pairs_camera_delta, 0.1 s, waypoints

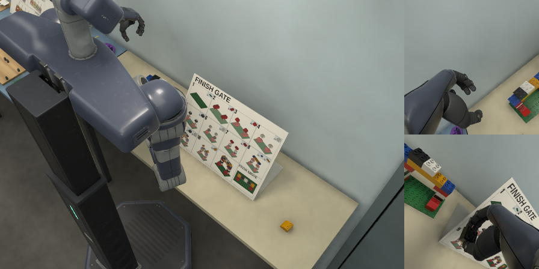R -118 -79 1520, 12 70 71, 71 -55 43, 26, tips 15 26 124, 23 66 125, 6 67 124, -10 42 57, -22 41 52. L -267 -384 1562, 0 60 80, -74 54 -40, 41, tips 15 -19 124, 24 -75 125, 6 -75 125, -10 -40 66, -21 -39 60. Base. Camera 1328, -1 -60 -80

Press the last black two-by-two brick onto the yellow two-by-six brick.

R: position x=-5 y=-26 z=+10 rotation rx=+0.2 ry=-0.7 rz=-0.8 grip=-15 thumb thumb_x=+3 thumb_y=+30 thumb_z=-11 index index_x=-2 index_y=-18 index_z=-6 middle middle_x=+0 middle_y=-14 middle_z=-6 ring ring_x=+0 ring_y=+1 ring_z=-1 little little_x=+0 little_y=+0 little_z=-1 | L: position x=+1 y=+0 z=-1 thumb thumb_x=+0 thumb_y=+1 thumb_z=+0 index index_x=+0 index_y=+0 index_z=+0 middle middle_x=+0 middle_y=+0 middle_z=+0 little little_x=+0 little_y=+0 little_z=-1 | base forward=+0 left=+0 turn_left=+0.0
